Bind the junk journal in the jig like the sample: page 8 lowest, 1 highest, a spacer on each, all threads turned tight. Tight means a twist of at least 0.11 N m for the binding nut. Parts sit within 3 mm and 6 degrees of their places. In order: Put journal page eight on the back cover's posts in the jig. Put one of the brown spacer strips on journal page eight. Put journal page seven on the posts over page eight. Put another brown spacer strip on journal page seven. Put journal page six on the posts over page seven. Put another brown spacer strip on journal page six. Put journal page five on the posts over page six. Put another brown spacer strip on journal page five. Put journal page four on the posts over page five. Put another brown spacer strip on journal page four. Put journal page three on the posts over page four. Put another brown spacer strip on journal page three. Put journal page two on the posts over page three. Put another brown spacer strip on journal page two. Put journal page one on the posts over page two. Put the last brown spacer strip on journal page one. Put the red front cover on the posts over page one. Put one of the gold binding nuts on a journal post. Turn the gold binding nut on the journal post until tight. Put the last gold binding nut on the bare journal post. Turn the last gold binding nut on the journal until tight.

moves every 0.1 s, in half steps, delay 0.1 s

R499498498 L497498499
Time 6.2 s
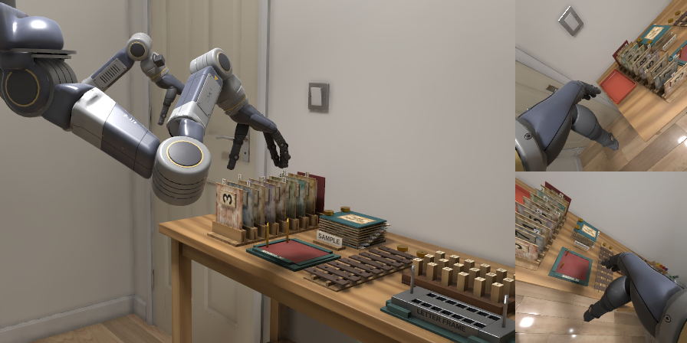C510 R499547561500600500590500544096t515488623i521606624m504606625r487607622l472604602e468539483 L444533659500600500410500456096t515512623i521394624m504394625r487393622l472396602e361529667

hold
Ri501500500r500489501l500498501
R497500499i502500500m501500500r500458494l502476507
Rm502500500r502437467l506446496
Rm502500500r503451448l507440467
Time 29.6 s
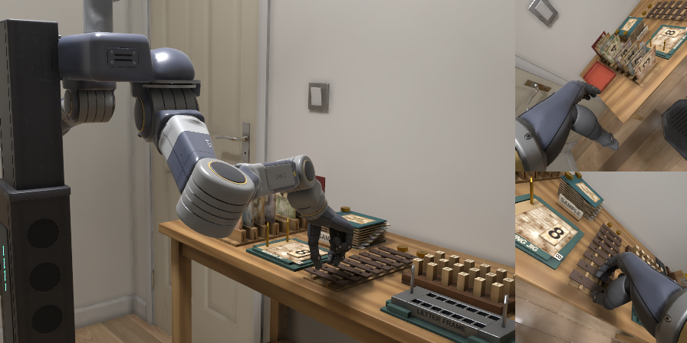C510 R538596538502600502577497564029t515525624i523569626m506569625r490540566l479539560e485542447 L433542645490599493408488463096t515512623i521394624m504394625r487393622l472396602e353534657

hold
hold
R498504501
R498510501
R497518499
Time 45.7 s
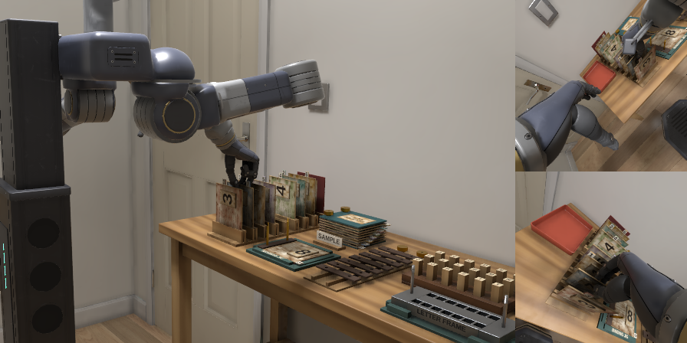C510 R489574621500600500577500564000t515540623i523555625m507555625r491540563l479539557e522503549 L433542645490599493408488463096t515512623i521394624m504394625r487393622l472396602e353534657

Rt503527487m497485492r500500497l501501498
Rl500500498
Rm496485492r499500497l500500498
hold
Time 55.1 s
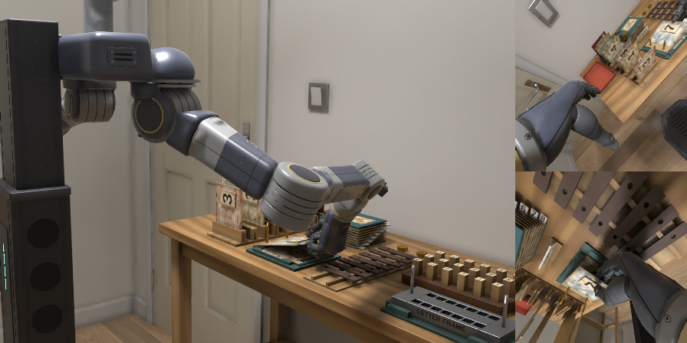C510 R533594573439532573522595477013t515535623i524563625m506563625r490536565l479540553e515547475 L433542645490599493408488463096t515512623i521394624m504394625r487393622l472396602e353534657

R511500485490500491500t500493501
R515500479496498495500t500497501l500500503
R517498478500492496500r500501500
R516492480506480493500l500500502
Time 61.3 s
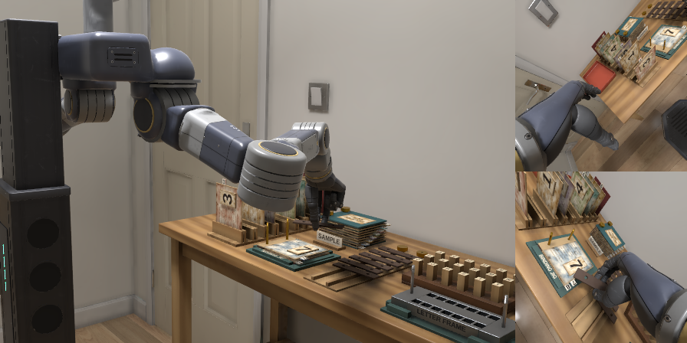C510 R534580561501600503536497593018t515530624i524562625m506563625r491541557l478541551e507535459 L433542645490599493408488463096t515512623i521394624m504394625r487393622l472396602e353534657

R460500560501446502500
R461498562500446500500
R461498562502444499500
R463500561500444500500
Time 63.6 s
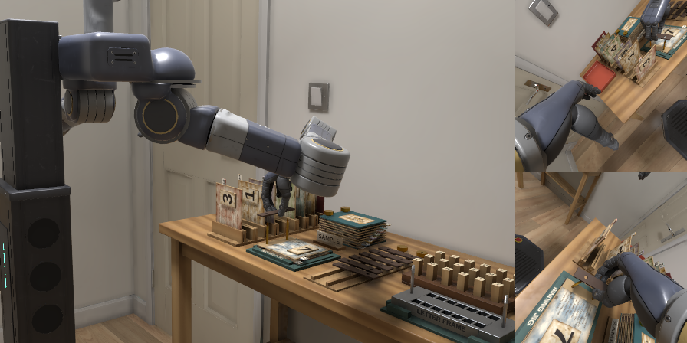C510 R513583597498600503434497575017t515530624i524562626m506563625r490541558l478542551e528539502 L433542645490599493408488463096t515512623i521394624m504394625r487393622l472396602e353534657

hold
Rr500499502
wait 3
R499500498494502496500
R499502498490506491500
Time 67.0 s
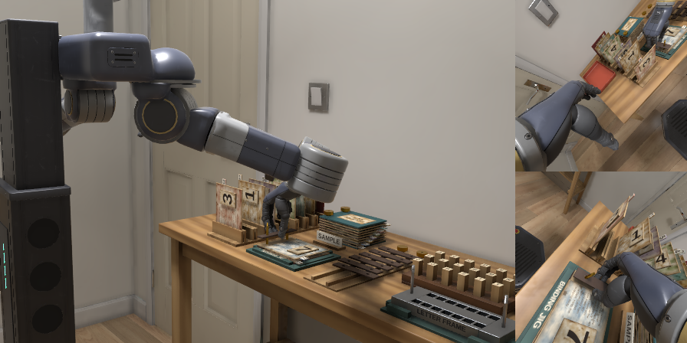C510 R514597596503600498439504579018t515530624i524562626m506563625r490540560l478542551e527542501 L433542645490599493408488463096t515512623i521394624m504394625r487393622l472396602e353534657

Rt500498500i500503500m500503500
Rt500497500i500504500m500504500
Rt500493500i500508500m500507500r500500502l500499501
Rt500495500l501497503
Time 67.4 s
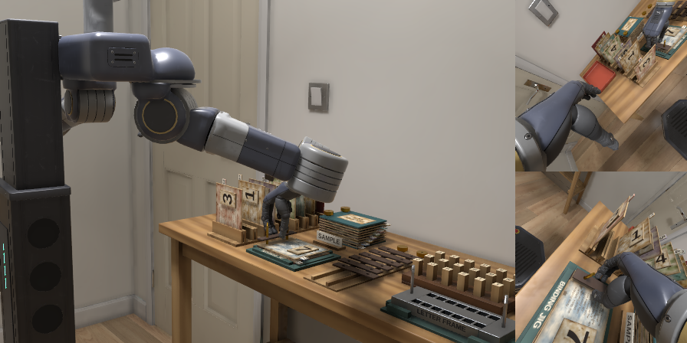C510 R514597596503600498439504579024t515527624i524565626m506566625r490540560l478542551e527542501 L433542645490599493408488463096t515512623i521394624m504394625r487393622l472396602e353534657

Rr500500502l500499504
Rr500500502l500499503
Rr500500502l500501504
Rr500500502
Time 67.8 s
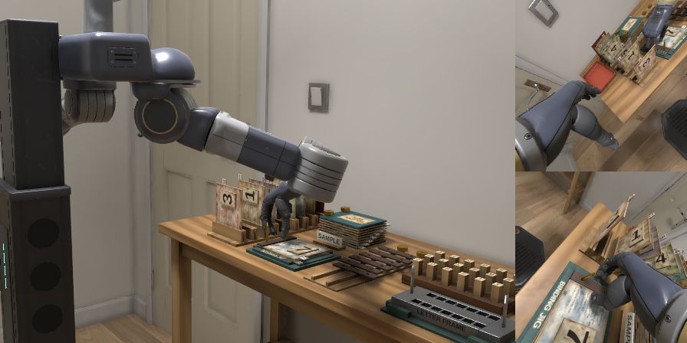C510 R514597596503600498439504579035t515522624i524572626m506572625r490540563l478540555e527542501 L433542645490599493408488463096t515512623i521394624m504394625r487393622l472396602e353534657

Rr500500502l500500502
Rl500500501
Rr500501501
R499492498l501500501
R499482498
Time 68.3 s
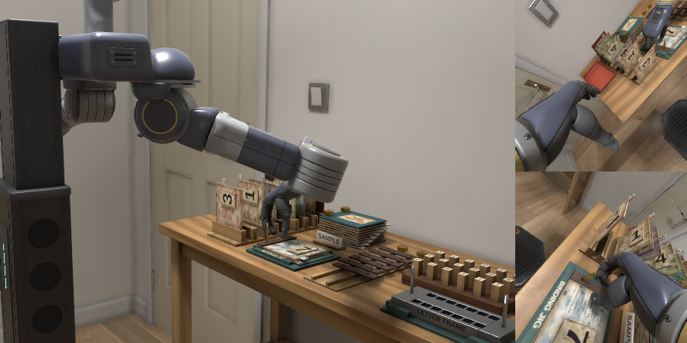C510 R514597596503600498439504579035t515522624i524572626m506572625r490540565l478540558e527542501 L433542645490599493408488463096t515512623i521394624m504394625r487393622l472396602e353534657

R499458498
R499424498501500502500l500499501e512462502
R499398503501504502500e515446505
R503386512500510500500e515440511
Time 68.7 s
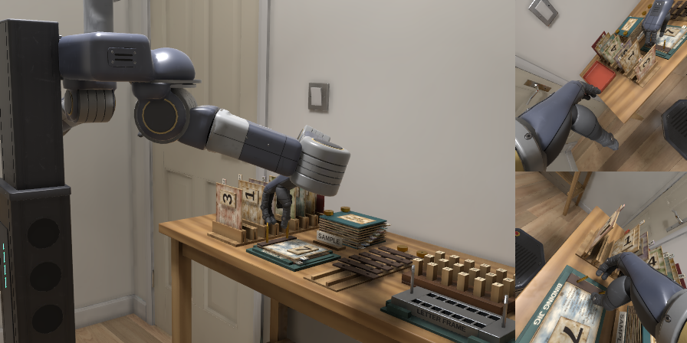C510 R514587596503600498439504579035t515522624i524572626m506572625r490540566l479540559e529537501 L433542645490599493408488463096t515512623i521394624m504394625r487393622l472396602e353534657

R508396529500522500500e514442522
R513420551502536499500e511444532
R519448566503546501500
R521476571503552501500
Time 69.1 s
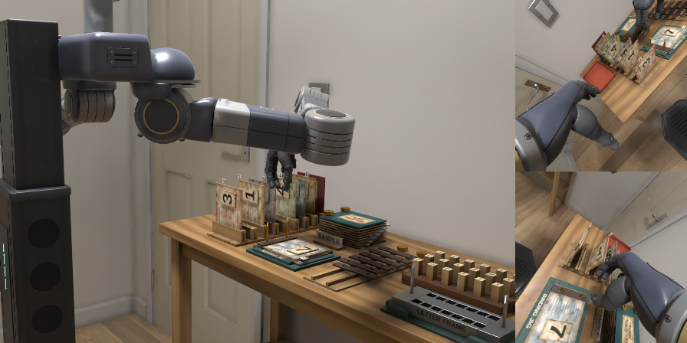C510 R516564604503600498458503590035t515522624i524572626m506572625r490540566l478539559e532522508 L433542645490599493408488463096t515512623i521394624m504394625r487393622l472396602e353534657

R521494571502554499500
R521498571502554499500e500470556
R521500571503552501500e496466558
R521500571503552501500
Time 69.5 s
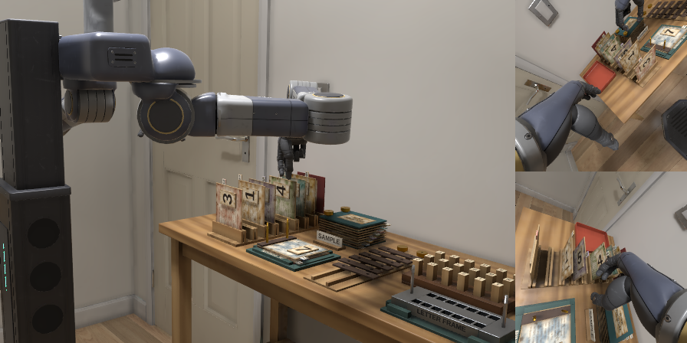C510 R521562619501600498492502600035t515522624i524572626m506572625r490540566l478539559e532517517 L433542645490599493408488463096t515512623i521394624m504394625r487393622l472396602e353534657

R521500571502554499500
R521500571502554499500
R523502569502554499500
R523500569501554497500e467484586
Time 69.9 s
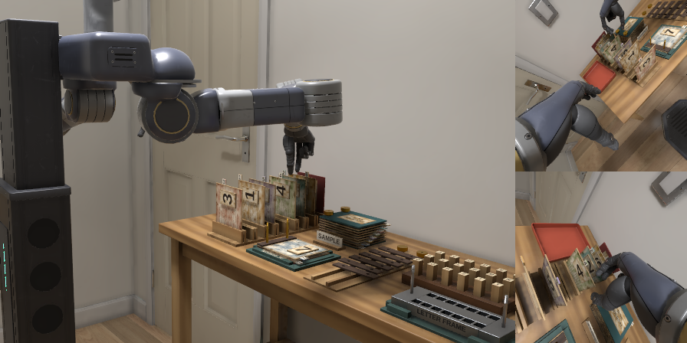C510 R525562635500600499532501595035t515522624i524572626m506572625r490540566l478539559e530511533 L433542645490599493408488463096t515512623i521394624m504394625r487393622l472396602e353534657

R523500569501552497500e457486594
R523500569502552499500e449494591
R519500555502544499500
R513498536502530499500
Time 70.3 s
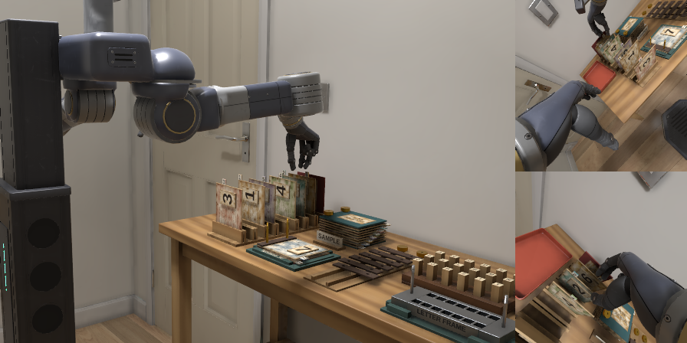C510 R531562653499600500569501572035t515522624i524572626m506572625r490540566l478539559e518508556 L433542645490599493408488463096t515512623i521394624m504394625r487393622l472396602e353534657

R507498517501516497500
R502498504501506497500
hold
R500500496500500500500
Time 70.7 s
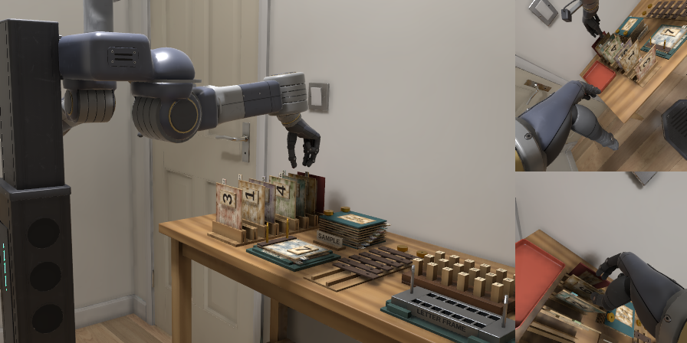C510 R532562657500600500577500564035t515522624i524572626m506572625r490540566l478539559e515508560 L433542645490599493408488463096t515512623i521394624m504394625r487393622l472396602e353534657

hold
hold
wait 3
R500498496
hold
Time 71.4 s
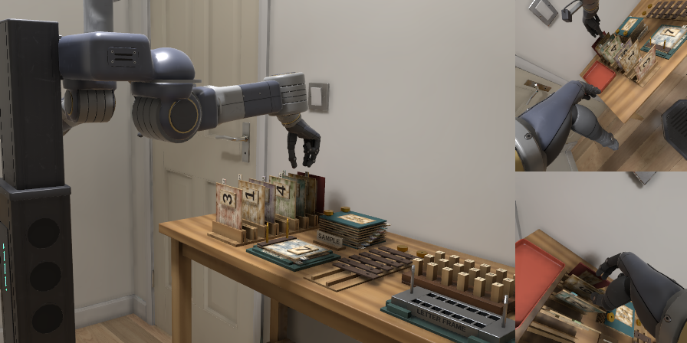C510 R532562657500600500577500564035t515522624i524572626m506572625r490540566l478539559e515509560 L433542645490599493408488463096t515512623i521394624m504394625r487393622l472396602e353534657

R500498496
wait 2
R498506496t500504500i500495500m500495500
R498518496t500510500i500494500m500490500
R501538497t500505500i500494500m500495500
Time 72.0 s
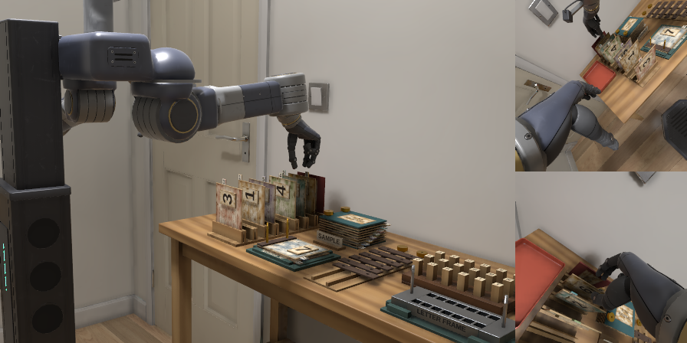C510 R532563657500600500577500564030t515524624i524569626m506569626r490540566l478539559e515509560 L433542645490599493408488463096t515512623i521394624m504394625r487393622l472396602e353534657

R501550497t500504500i500494500m500495500
R499542498t500501500i500498500m500499500
R498524496t501505499i499497499m500496499r500500499l501500499
R498510496t500501500i500498500m500499500r500499500l501500500
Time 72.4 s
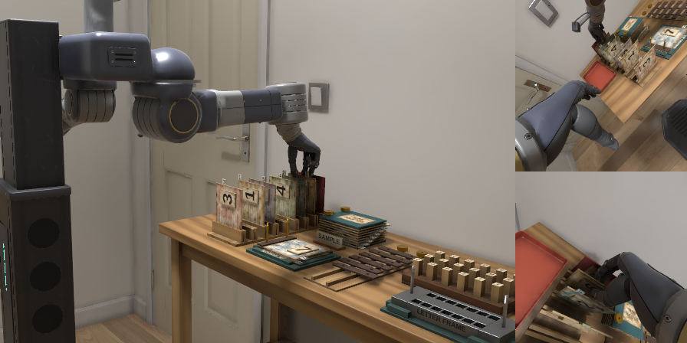C510 R532573657500600500577500564019t515530624i524564626m506563626r490540566l478539559e515514560 L433542645490599493408488463096t515512623i521394624m504394625r487393622l472396602e353534657

Rt500504499i500496499m500497499r500500499l500500499
Rt500500501i500499500m500500501r500500501l500500501
Rt500503499i500499499m500498499r500501500l500499500
Rt500502500i500497500m500496500r500500501l500500501
Rt500504500m500495500
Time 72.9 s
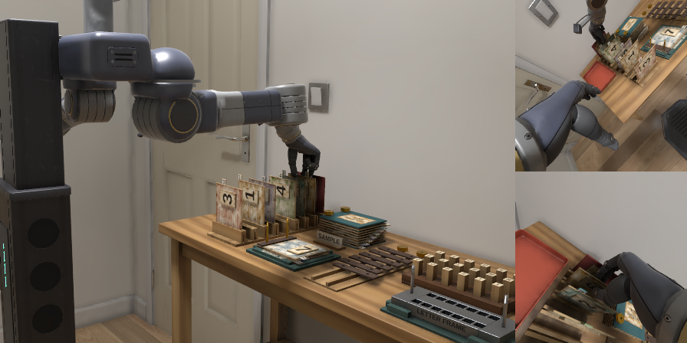C510 R532574657500600500577500564013t515533624i523561625m506561625r490540566l479539559e515515560 L433542645490599493408488463096t515512623i521394624m504394625r487393622l472396602e353534657

Ri500497501
Rt500503500i500496500m500495500
Rt500504500i500495500m500499500
Rt500502500i500494500
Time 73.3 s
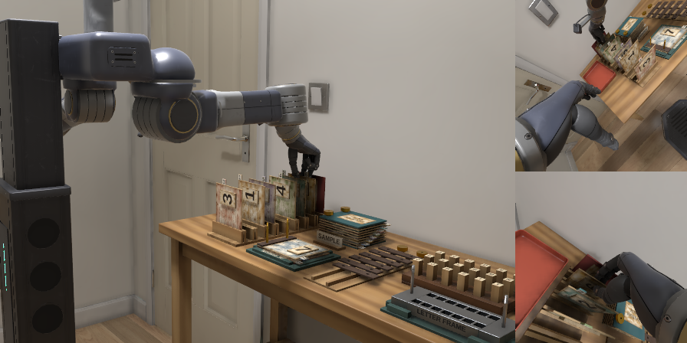C510 R533573657500600500577500564004t515537624i524556626m507556626r490540566l478539560e515515560 L433542645490599493408488463096t515512623i521394624m504394625r487393622l472396602e353534657

Rt500505498i499497499m499496498r500500499
Rt501516493i498492496m499490495r500500497l500500498
Rt503527487i497487493m499485492l501500497
Rt504528487i497486493m499485492r500500497
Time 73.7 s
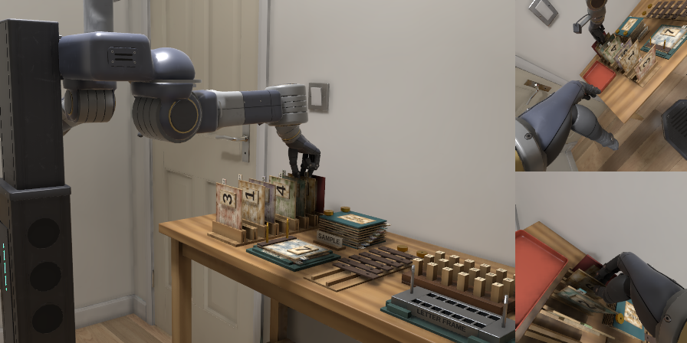C510 R533573657500600500577500564000t515539623i524554625m506554625r490540564l478539559e515515560 L433542645490599493408488463096t515512623i521394624m504394625r487393622l472396602e353534657

Rt503525488i496486493r500500497l501501497
Rt503523489i496485493m496485491r500500497
Rr500500497l500500498
Rr500500497l500500498
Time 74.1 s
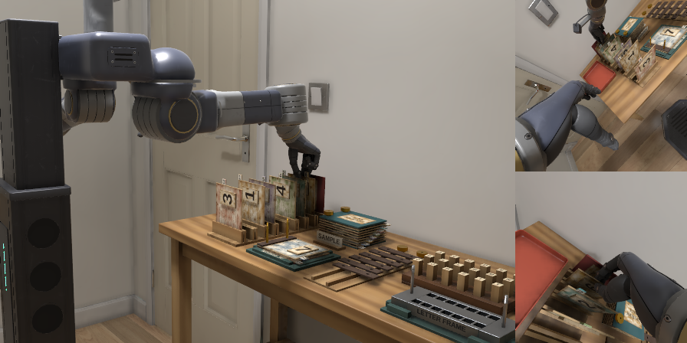C510 R533573657500600500577500564000t516542622i523554625m509554625r490540561l479540555e515515560 L433542645490599493408488463096t515512623i521394624m504394625r487393622l472396602e353534657

hold
Rr500497503l500501498
Rr500498503
Rr500498503
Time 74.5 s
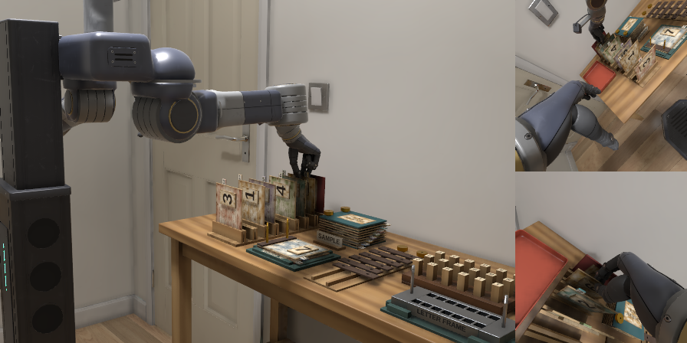C510 R533573657500600500577500564000t516542622i525554625m509554625r490538561l479541553e515515561 L433542645490599493408488463096t515512623i521394624m504394625r487393622l472396602e353534657

Rr500498503
hold
Rr500498503
hold
hold
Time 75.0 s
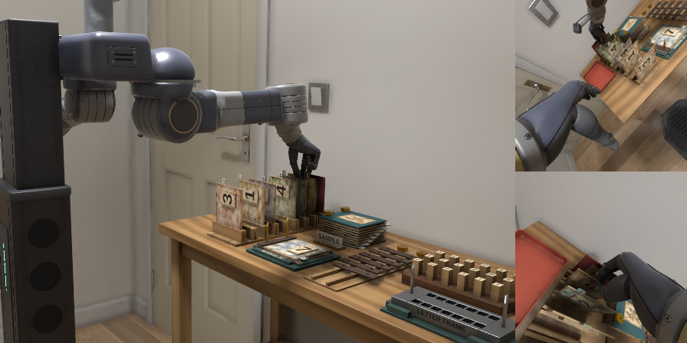C510 R533573657500600500577500564000t516542622i525554625m509554625r491535566l479541552e515515561 L433542645490599493408488463096t515512623i521394624m504394625r487393622l472396602e353534657

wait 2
R498494496
R498486496e499490503
R499464498e497478503
R498436496e498472501
R501424491e499468498
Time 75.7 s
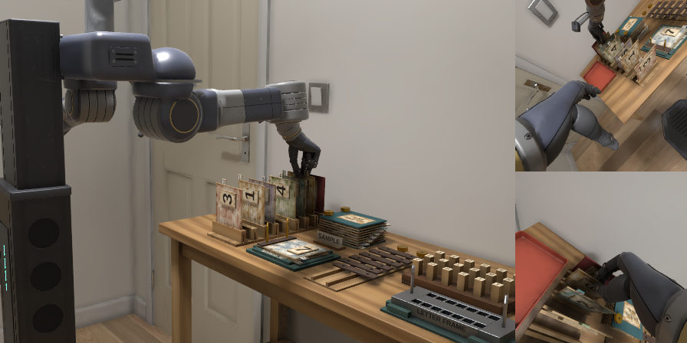C510 R532568657500600500577500564000t516542623i525554625m509554625r491535566l479541552e515510560 L433542645490599492408488463096t515512623i521394624m504394625r487393622l472396602e353534657

R511424485e502464490
R530438463
R549456440
R564476421
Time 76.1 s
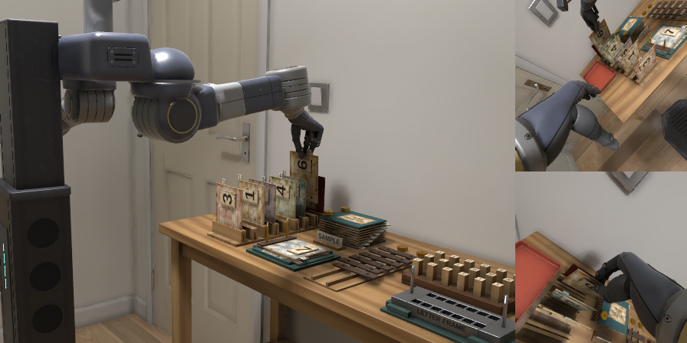C510 R537554652500600500577500564000t516542623i525554625m509554625r491535566l479541552e520504553 L433542645490599492408488463096t515512623i521394624m504394625r487393622l472396602e353534657

R570488409502502504500e543492421
R574496408501510513500e535498422
R573500406501518523500e528508427
R568502399503526533500e525514431
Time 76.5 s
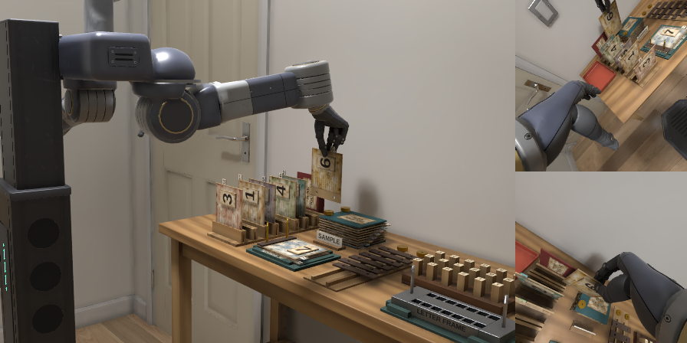C510 R552552633494600501580504560000t516542623i525554625m509554625r491535566l479541552e528504535 L433542645490599493408488463096t515512623i521394624m504394625r487393622l472396602e353534657

R560500390505534542500e521518426
R539500377504536546500e518516419
R516502369504536546500e513516408
R490502385504536546500e506520413
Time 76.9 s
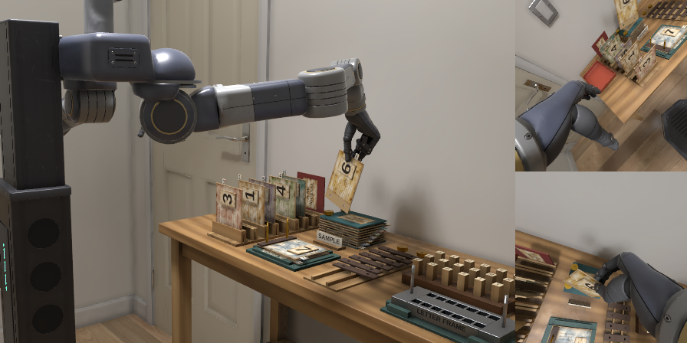C510 R562552612468594508587526542000t516542623i525554625m509554625r491535566l479541552e531506521 L433542645490599492408488463096t515512623i521394624m504394625r487393622l472396602e353534657

R467502407503536549500e499520426
R451504430502536547500
R440504441502536547500
R437504444505536548500
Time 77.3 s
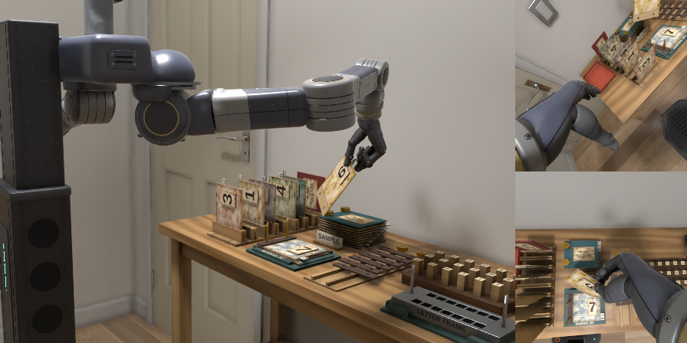C510 R556552591441577524581555519000t516542623i525554625m509554625r491535566l479541552e531511502 L433542644490599493408488463096t515512623i521394624m504394625r487393622l472396602e353534658

R435506443505536548500e486536430
R435512443502536547500e476536428
R437520444502536547500e470546428
R448534455505536548500e466558436
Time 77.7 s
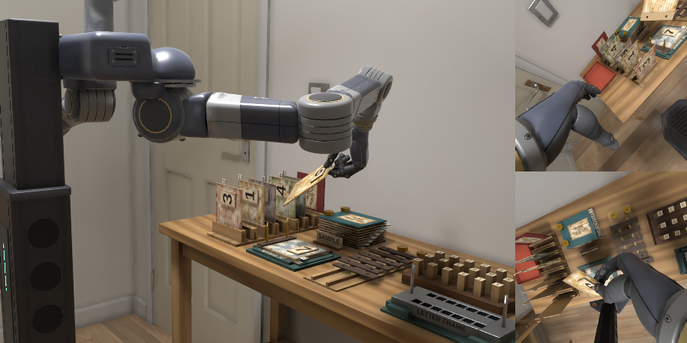C510 R542552579428552545559580501000t516542623i525554625m509554625r491535566l479541552e527518486 L433542645490599493408488463096t515512623i521394624m504394625r487393622l472396602e353534657

R462546466505536548500e469560452
R479552481502534547500
R490554491503532544500
R494554496503526533500
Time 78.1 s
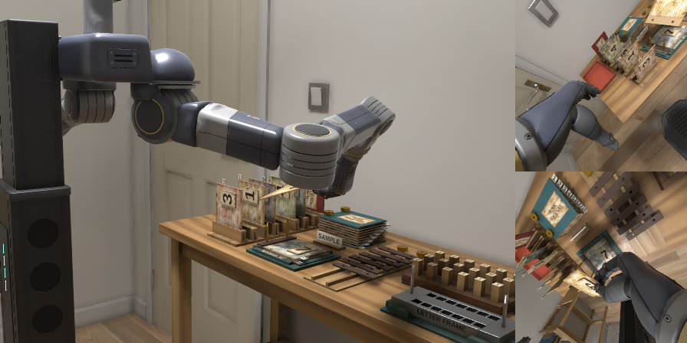C510 R533561572430524567526596492000t516542623i525554625m509554625r491535566l479541552e520531474 L433542644490599493408488463096t515512623i521394624m504394625r487393622l472396602e353534657

R495552498502516521500
R497548497499508509500
R499542498
R497530499e499506503
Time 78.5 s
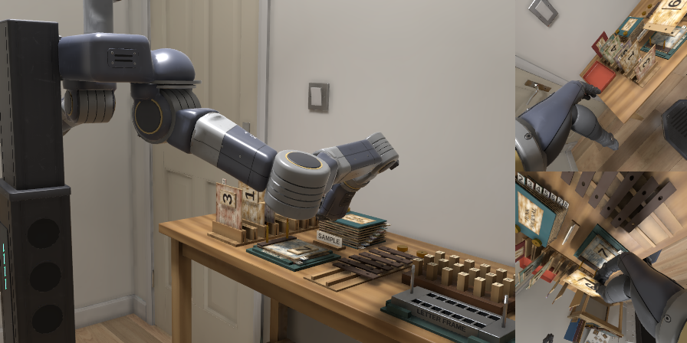C510 R533572572437511577507599492000t516542623i525554625m509554625r491535566l479541552e516542472 L433542645490599493408488463096t515512623i521394624m504394625r487393622l472396602e353534657

R498516501
hold
hold
hold
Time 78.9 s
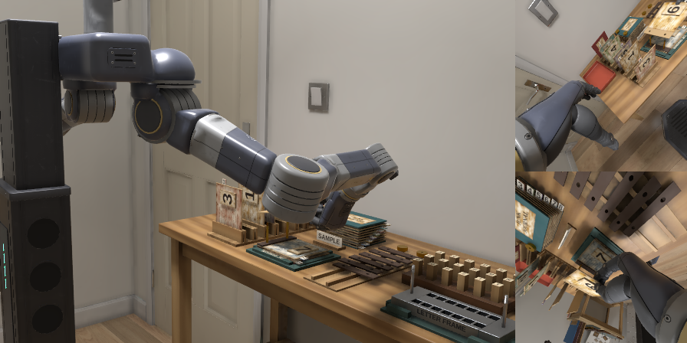C510 R533576572437511577507599491000t516542623i525554625m509554625r491535566l479541552e515543473 L433542645490599493408488463096t515512623i521394624m504394625r487393622l472396602e353534657

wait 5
R498500501
hold
hold
hold
R497502499
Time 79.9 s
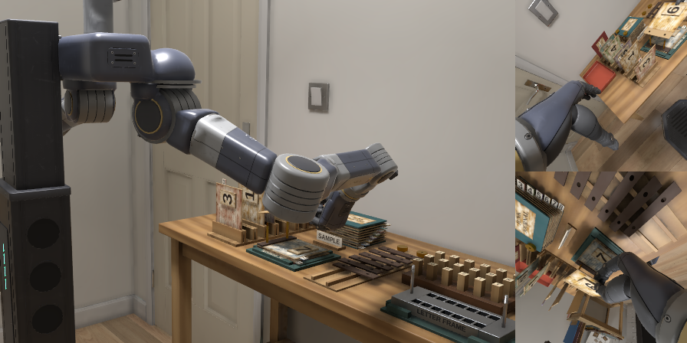C510 R533576573437511577507599491000t516542623i525554625m509554625r491535566l479541552e516543473 L433542645490599493408488463096t515512623i521394624m504394625r487393622l472396602e353534657

R497504499
R499508498500498500500
R499512498498498501500
R497514499
